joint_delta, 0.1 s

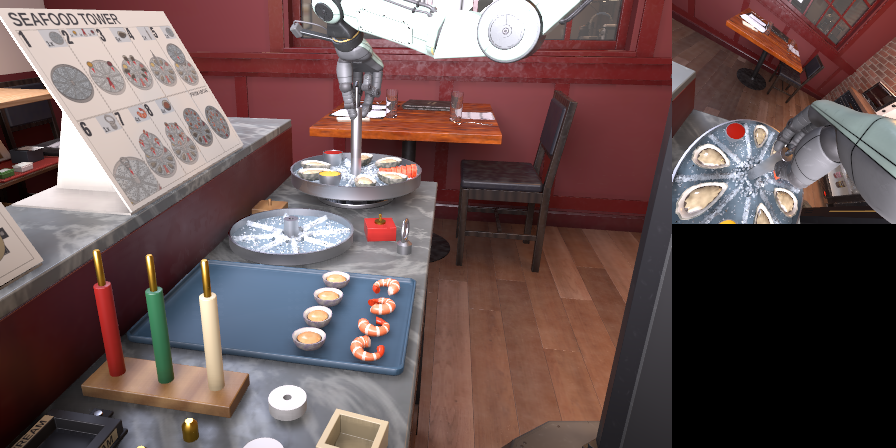R joints 58 38 67 -39 -104 83, 306 -606 207, 0 -1 -100, -88 -47 0, 14, tips 15 39 148, 31 69 149, 8 74 150, -13 52 68. Torso joints 782. Base. Camera 959 430 404, -47 -81 -36, -86 50 0

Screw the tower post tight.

R500523460500476561486t513524492i497491496m499485494r500499500 B500500500
